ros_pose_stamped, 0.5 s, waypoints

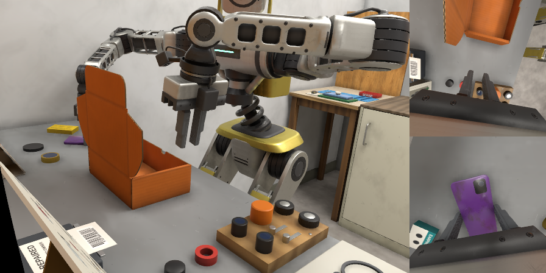R 353 -352 13, 1 0 -100, 66 76 0, 71. L 430 221 182, -1 -17 -98, -100 8 0, 22. Base. Camera 850 695 391, -67 -68 -30, -73 69 5
right_pose: {position: {x: 0.3529, y: -0.3519, z: 0.0133}, orientation: {x: 0.350, y: 0.937, z: -0.001, w: 0.003}}
right_gripper: {position: 0.0706}
left_pose: {position: {x: 0.4304, y: 0.2214, z: 0.1822}, orientation: {x: 0.675, y: -0.733, z: 0.059, w: 0.064}}
left_gripper: {position: 0.0216}
base: {forward: 0.0000, left: 0.0000, turn_left: 0.000}

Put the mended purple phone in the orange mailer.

right_pose: {position: {x: 0.3535, y: -0.3443, z: 0.0784}, orientation: {x: 0.362, y: 0.932, z: -0.001, w: 0.003}}
right_gripper: {position: 0.0656}
